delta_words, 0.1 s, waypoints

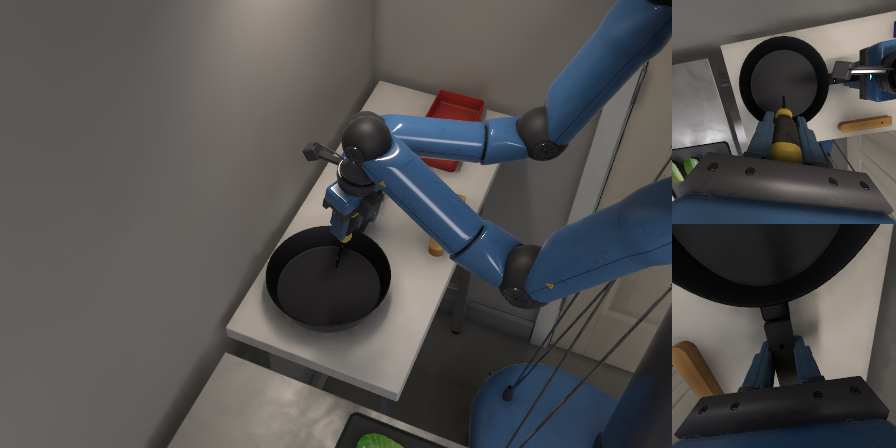R 35 1238 1072, 0 100 1, -92 0 40, 30. L -2 1057 885, -14 99 9, 70 3 72, 30. Camera 1279, -1 77 64, 100 2 0

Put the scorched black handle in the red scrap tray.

R right 11 away 27 tipaway 0 close 10 L away 1 close 10
